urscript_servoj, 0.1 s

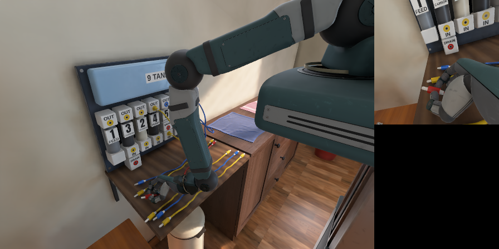R joints -31 102 94 -79 71, 445 271 21, 25 81 -54, 95 -32 -4, 2, tips 18 35 107, 18 59 109, 7 45 64. Torso joints 920. Camera 13 476 550, 64 -62 -45, -70 -71 -2
servoj([-0.5337, 1.7797, 1.6487, -1.3866, 1.2432])
rq_move(250)
set_thumb([0.018, 0.035, 0.107])
set_index([0.018, 0.059, 0.109])
set_middle([0.007, 0.045, 0.064])
set_torso([0.920])

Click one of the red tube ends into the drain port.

servoj([-0.5192, 1.6818, 1.7411, -1.3123, 1.3896])
rq_move(255)
set_thumb([0.022, 0.063, 0.085])
set_index([0.025, 0.031, 0.086])
set_middle([0.007, 0.045, 0.063])
